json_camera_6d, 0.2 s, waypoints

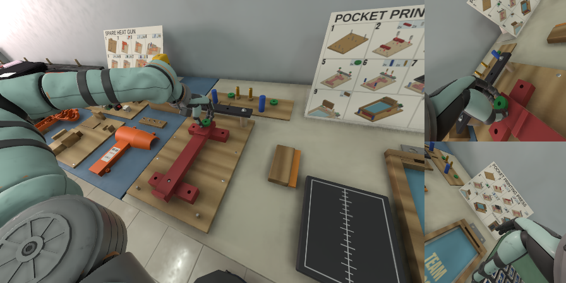R 481 -2 130, 16 67 72, 26 -74 63, 81, tips 13 -10 103, 18 89 104, 3 90 105. L -23 -65 516, 15 68 72, -65 61 -44, 21, tips 15 -21 104, 20 -57 105, 4 -53 104. Base. Head 36 35. Camera 1252, -15 -67 -72
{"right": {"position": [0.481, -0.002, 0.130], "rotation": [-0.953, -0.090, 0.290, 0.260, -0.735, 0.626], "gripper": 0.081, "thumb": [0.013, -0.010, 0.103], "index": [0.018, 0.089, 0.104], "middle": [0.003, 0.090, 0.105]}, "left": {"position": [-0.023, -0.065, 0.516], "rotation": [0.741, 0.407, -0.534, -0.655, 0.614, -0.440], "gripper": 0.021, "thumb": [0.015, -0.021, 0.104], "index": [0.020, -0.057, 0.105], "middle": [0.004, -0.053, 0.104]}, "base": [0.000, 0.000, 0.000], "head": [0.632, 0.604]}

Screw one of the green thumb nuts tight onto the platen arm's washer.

{"right": {"position": [0.482, -0.002, 0.130], "rotation": [-0.953, -0.091, 0.289, 0.260, -0.736, 0.625], "gripper": 0.081, "thumb": [0.013, -0.010, 0.103], "index": [0.018, 0.089, 0.104], "middle": [0.003, 0.090, 0.105]}, "left": {"position": [-0.021, -0.064, 0.515], "rotation": [0.465, 0.597, -0.654, -0.873, 0.432, -0.225], "gripper": 0.006, "thumb": [0.008, -0.040, 0.098], "index": [0.019, -0.046, 0.102], "middle": [0.005, -0.048, 0.103]}, "base": [0.000, 0.000, 0.000], "head": [0.632, 0.604]}
